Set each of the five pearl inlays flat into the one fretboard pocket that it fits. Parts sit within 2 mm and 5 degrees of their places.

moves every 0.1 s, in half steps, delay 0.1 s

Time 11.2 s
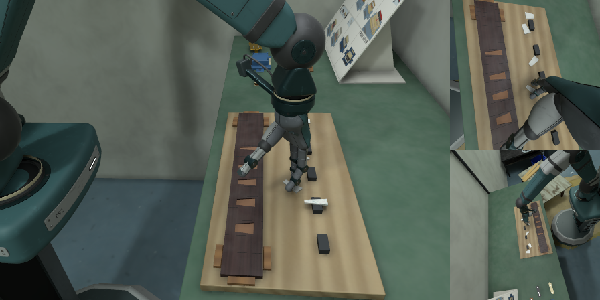C536 R513601367449580468567560543096t515488623i524633608m504608625e448495363

R500506500
hold
R500506500
hold
hold
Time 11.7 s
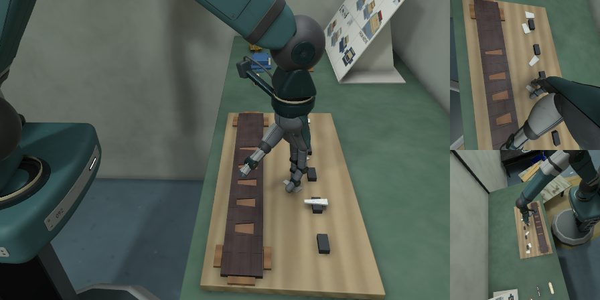C536 R513602367449580468567560543096t515488623i524633608m504608625e448495363

hold
R498504499
R498506499
hold
R500504500
hold
Rm500501499
hold
R500502500i500499501m500502499
R500500500i501499501m500501500
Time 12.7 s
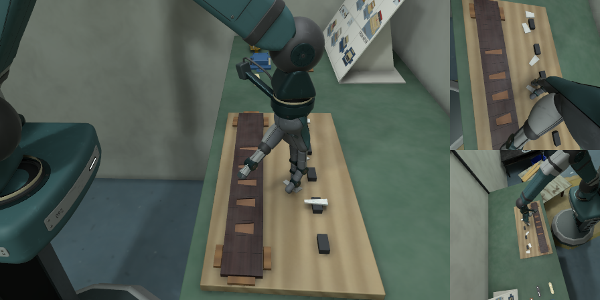C536 R513602367449580468567560543096t515488623i525633608m504609624e448495363

Ri501498501
R501500498500498500500i501499501m500499501
R504502495500490500500
R508502491500480500500i499501499
R512502486500462500500
R517502483500444500500
